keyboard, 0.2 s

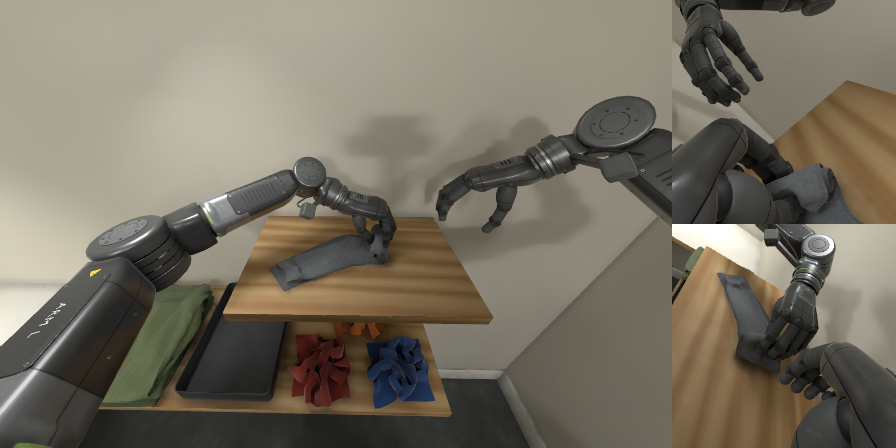R 258 254 369, -13 99 5, -93 -14 34, 70, tips 14 4 124, 21 89 125, 4 89 126, -13 89 122, -27 89 109. L 105 338 401, 38 92 -6, -91 38 16, 5, tips 15 -34 125, 21 -55 126, 4 -54 127, -13 -48 122, -28 -49 109. Base. Head 0 35. Camera 707, 0 58 81, 100 0 0

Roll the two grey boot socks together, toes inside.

L> a2 f2 w1 k1 q1 l5 x5
